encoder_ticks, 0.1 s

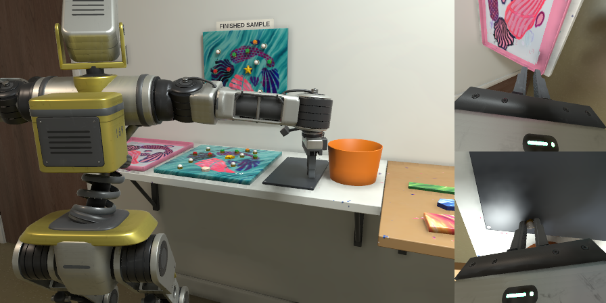R joints 112 103 -118 97 -96 83 -95, 293 -560 24, 0 0 -100, 100 1 0, 16. L joints 116 80 -116 126 -104 56 -59, 445 282 131, 54 -20 -82, -77 28 -57, 14. Torso joints 340. Base. Camera -869 -394 416, 96 8 -27, 8 -100 -2
3321,3215,700,3147,960,2997,965,16,3373,2960,723,3486,867,2684,1376,14,340,0,0,2048

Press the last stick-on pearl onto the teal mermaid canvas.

3322,3218,714,3150,960,3011,965,0,3372,2960,723,3486,867,2684,1376,14,340,0,0,2048
